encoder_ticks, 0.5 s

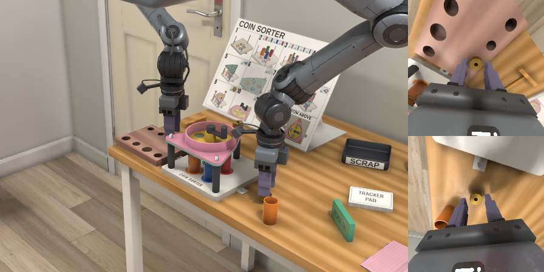R joints 58 35 -129 107 -38 -40 -143, 209 -187 28, 0 0 -100, 91 42 0, 40. L joints 53 41 -115 104 -44 -38 82, 248 203 32, 0 0 -100, 87 49 0, 40. Torso joints 693. Base. Camera -777 -927 770, 64 63 -44, 70 -71 2
2708,2442,580,3264,1621,1595,422,40,2646,2518,735,3232,1550,1616,2984,40,693,0,0,2048

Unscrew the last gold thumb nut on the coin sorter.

2678,2539,739,3396,1433,1543,1058,40,2676,2575,791,3263,1471,1818,3041,26,691,0,0,2048
